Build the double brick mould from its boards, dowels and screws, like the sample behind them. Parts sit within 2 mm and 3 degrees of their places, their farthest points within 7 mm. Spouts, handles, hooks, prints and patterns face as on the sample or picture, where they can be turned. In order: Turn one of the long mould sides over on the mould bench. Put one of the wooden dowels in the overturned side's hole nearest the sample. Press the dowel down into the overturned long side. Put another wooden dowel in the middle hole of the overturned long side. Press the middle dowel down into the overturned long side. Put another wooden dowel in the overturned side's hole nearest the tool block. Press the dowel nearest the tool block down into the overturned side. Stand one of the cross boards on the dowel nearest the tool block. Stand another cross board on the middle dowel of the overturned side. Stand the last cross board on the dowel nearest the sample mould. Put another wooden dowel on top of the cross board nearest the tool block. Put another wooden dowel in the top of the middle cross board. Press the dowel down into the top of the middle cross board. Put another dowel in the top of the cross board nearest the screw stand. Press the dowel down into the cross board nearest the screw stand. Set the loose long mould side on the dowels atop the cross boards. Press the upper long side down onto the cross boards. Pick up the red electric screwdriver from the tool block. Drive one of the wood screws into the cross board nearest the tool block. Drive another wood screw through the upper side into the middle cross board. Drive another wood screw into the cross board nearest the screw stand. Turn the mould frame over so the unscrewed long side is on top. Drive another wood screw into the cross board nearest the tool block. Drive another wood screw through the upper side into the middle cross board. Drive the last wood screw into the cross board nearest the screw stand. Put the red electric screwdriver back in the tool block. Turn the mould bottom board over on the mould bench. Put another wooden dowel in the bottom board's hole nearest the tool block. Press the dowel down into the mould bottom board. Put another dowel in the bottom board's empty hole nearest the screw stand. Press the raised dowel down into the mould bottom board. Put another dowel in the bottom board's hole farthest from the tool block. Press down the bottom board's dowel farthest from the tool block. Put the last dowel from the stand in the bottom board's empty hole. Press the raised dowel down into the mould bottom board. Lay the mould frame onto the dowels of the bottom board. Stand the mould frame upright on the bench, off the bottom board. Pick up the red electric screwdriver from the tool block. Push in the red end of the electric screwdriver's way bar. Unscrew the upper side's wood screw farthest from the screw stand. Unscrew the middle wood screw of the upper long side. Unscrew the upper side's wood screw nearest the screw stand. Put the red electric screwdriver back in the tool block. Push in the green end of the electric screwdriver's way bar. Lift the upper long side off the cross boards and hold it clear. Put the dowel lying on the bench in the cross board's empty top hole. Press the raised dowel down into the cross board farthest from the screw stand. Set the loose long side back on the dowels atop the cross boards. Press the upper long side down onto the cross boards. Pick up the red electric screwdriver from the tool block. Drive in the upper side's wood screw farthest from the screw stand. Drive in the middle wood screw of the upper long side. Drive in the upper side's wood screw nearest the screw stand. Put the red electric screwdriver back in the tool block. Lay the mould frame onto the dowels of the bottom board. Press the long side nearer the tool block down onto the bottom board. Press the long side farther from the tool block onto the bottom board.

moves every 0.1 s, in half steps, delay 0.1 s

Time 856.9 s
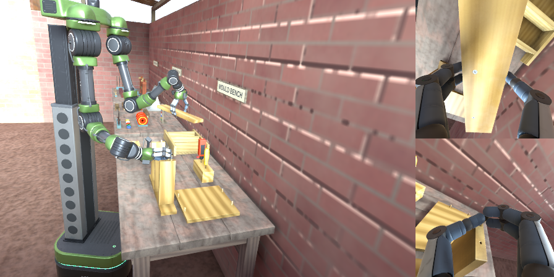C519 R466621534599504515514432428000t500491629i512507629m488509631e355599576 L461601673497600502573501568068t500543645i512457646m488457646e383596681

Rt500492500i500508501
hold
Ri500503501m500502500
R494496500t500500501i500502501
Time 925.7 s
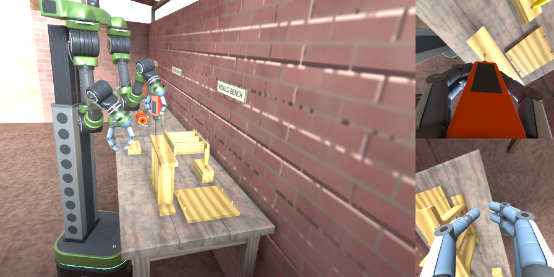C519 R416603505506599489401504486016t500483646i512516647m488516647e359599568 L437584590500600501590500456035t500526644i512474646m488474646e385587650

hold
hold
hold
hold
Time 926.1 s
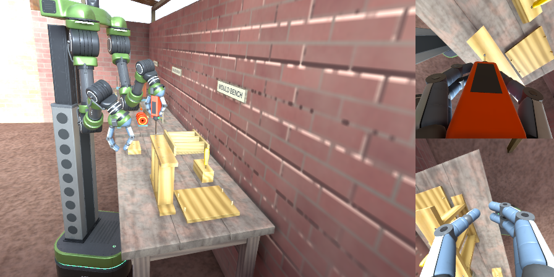C519 R416603505506599489401504486016t500483646i512516647m488516647e359599568 L437584590501600501590500456035t500526644i512474646m488474646e385587650

L498502504
L496498504
hold
hold
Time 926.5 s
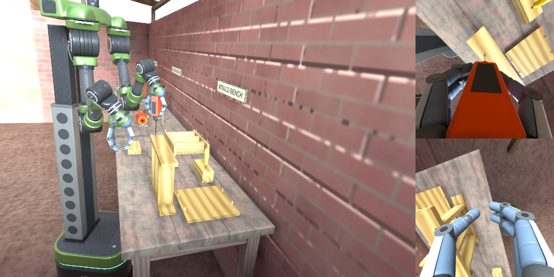C519 R416603505506599489401504486016t500483646i512516647m488516647e359599568 L437584591500600501590500456035t500526644i512474646m488474646e385587650

L498502502
L498508502
L498514502
L498520502
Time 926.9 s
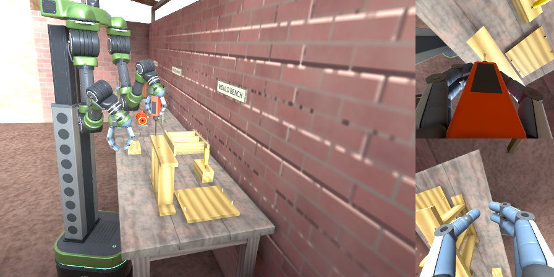C519 R416603505506599489401504486016t500483646i512516647m488516647e359599568 L437584591501600501590500456035t500526644i512474646m488474646e385587651

L498522502
hold
hold
L500522502
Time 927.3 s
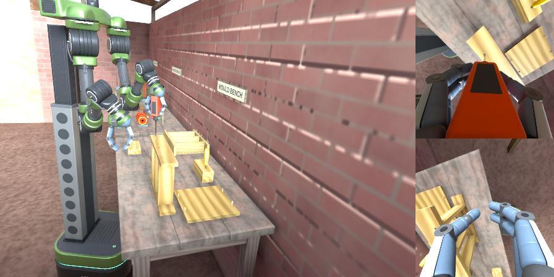C519 R416603505506599489401504486016t500483646i512516647m488516647e359599568 L436584591501600500590499456035t500526644i512474646m488474646e385587651

L498524504
hold
L498524504
hold
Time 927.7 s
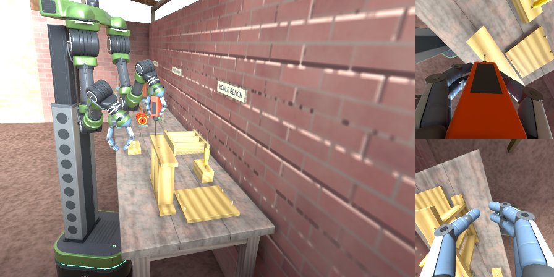C519 R416603505506599489401504486016t500483646i512516647m488516647e359599568 L436585591501600500590499456035t500526644i512474646m488474646e385587651

hold
L500524502
hold
hold
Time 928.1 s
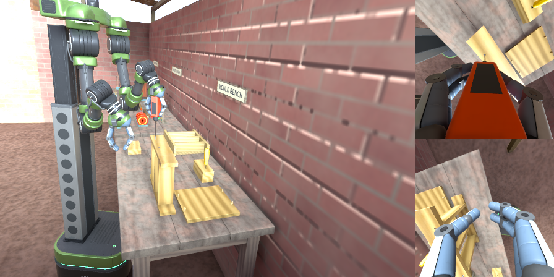C519 R416603505506599489401504486016t500483646i512516647m488516647e359599568 L437585591501600500590499456035t500526644i512474646m488474646e385588651

L498524504
hold
hold
L498524502
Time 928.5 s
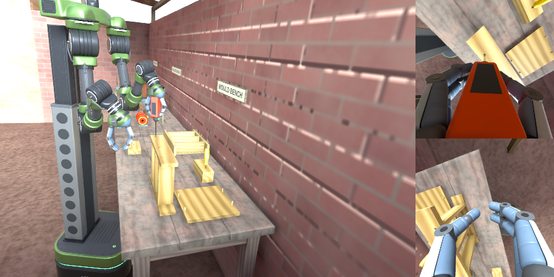C519 R416603505506599489401504486016t500483646i512516647m488516647e359599568 L437586591501600500590499456035t500526644i512474646m488474646e385588651

hold
hold
L498524502
hold
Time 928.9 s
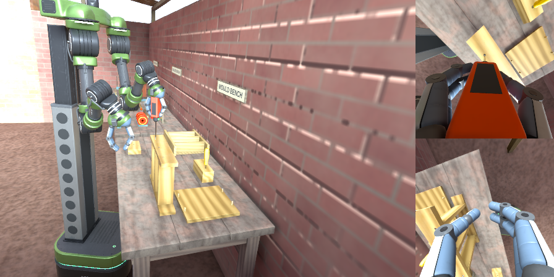C519 R416603505506599489401504486016t500483646i512516647m488516647e359599568 L436586591501600500590499456035t500526644i512474646m488474646e385588651

hold
L500524504
hold
hold
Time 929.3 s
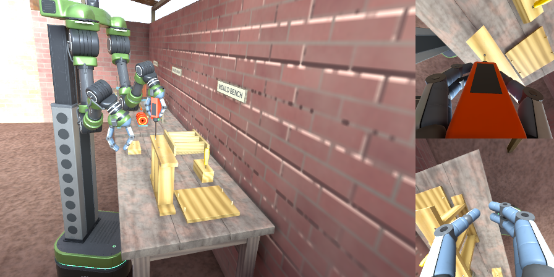C519 R416603505506599489401504486016t500483646i512516647m488516647e359599568 L436586591501600501590499456035t500526644i512474646m488474646e384588651

hold
L498520502
hold
hold
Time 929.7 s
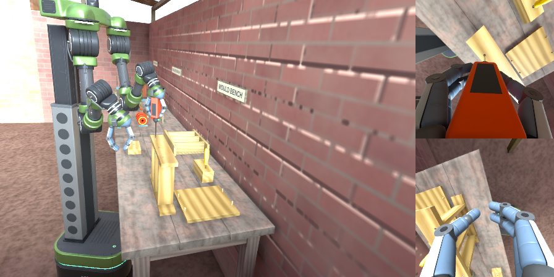C519 R416603505506599489401504486016t500483646i512516647m488516647e359599568 L437587591501600500590500457035t500526644i512474646m488474646e384588652

L498522502
L498524502
L498524504
L498524504
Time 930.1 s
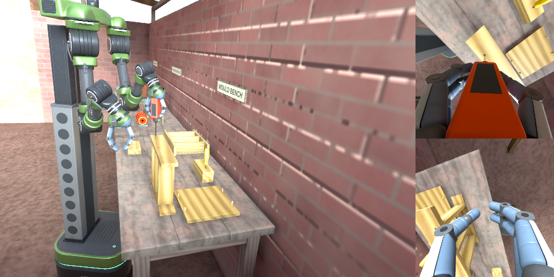C519 R416603505506599489401504486016t500483646i512516647m488516647e359599568 L437587591501600501590499457035t500526644i512474646m488474646e384588652

L500524502
L500524502
L500524502
hold
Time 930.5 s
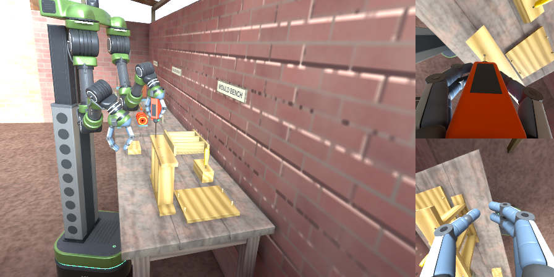C519 R416603505506599489401504486016t500483646i512516647m488516647e359599568 L437588591501600500590499457035t500526644i512473646m488474646e384588652

L498526502
hold
hold
L500526504
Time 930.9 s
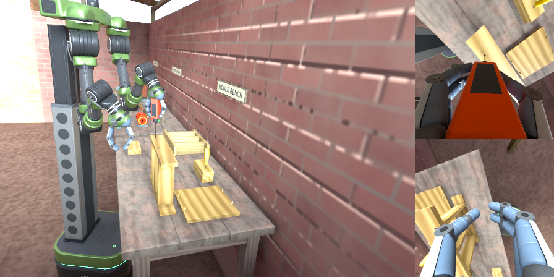C519 R416603505506599489401504486016t500483646i512516647m488516647e359599568 L436588591501600500590499457035t500526644i512474646m488474646e384588652

hold
hold
L498526502
hold
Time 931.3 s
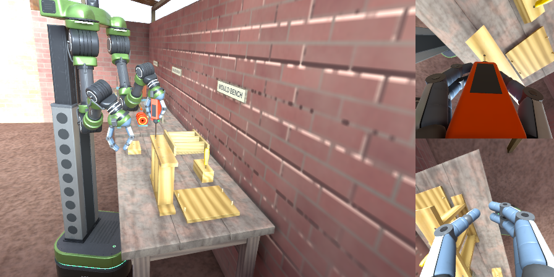C519 R416603505506599489401504486016t500483646i512516647m488516647e359599568 L437588591501600500590499457035t500526644i512473646m488474646e384589652

L498526502
hold
hold
L500526504
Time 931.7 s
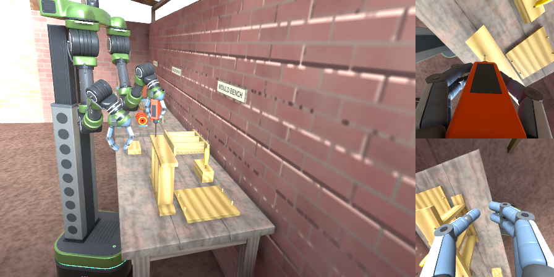C519 R416603505506599489401504486016t500483646i512516647m488516647e359599568 L436589591501600500590499457035t500526644i512473646m488474646e384589653

hold
L498526504
L498526502
L498526502
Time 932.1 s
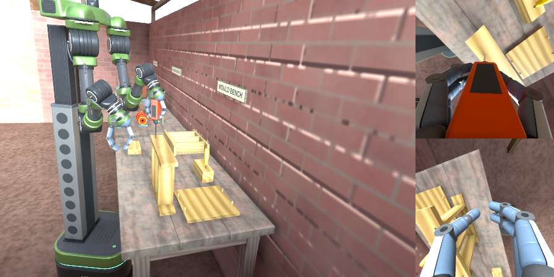C519 R416603505506599489401504486016t500483646i512516647m488516647e359599568 L437589591501600500590499457035t500526644i512473646m488474646e384589653

hold
L500526504
hold
L498526504
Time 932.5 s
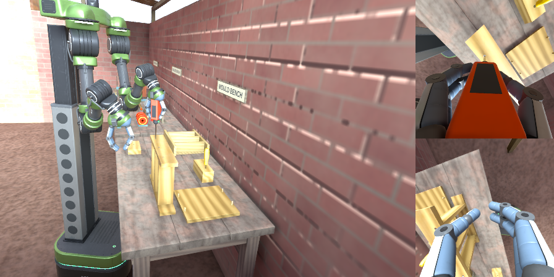C519 R416603505506599489401504486016t500483646i512516647m488516647e359599568 L437589591501600500590499457035t500526644i512473646m488474646e384589653

L498526502
L498526502
hold
L498528502
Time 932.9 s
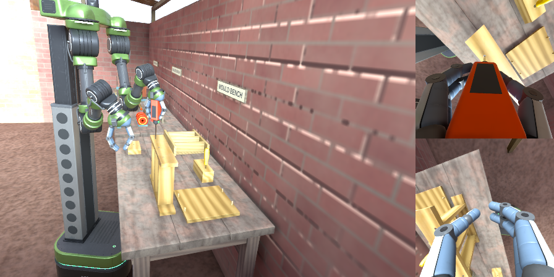C519 R416603505506599489401504486016t500483646i512516647m488516647e359599568 L437590591501600500590499457035t500526644i512473646m488475646e383589653

hold
hold
hold
L500512504
L500490504
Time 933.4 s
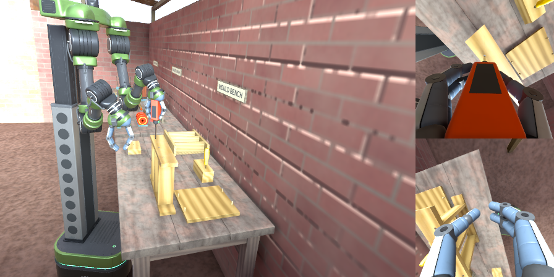C519 R416603505506599489401505486016t500483646i512516647m488516647e359599568 L436590591501600500591499458035t500526644i512473646m488475646e383589653

L500458504
L498430504
L496434504
L494460504
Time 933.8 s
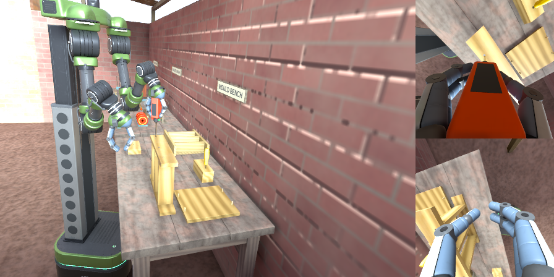C519 R416603504506599489401504486016t500483646i512516647m488516647e359599568 L437585591500600501590500456035t500526644i512474646m488474646e385587651

hold
hold
hold
hold
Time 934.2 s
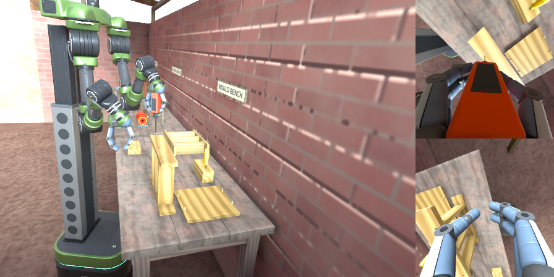C519 R416603505506599489401504486016t500483646i512516647m488516647e359599568 L436580591501600501590500456035t500526644i512474646m488474646e387586649

hold
L519472517500492500500
L542452534500482500500
L573462552500472500500
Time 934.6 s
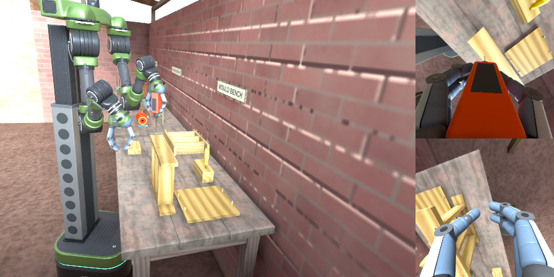C519 R416603505506599489401504486016t500483646i512516647m488516647e359599568 L438578592500600501591500458035t500526644i512474646m488474646e389584647

L590494563500466502500
L598528568500462502500
L596546569500464500500
L590562565500466498500
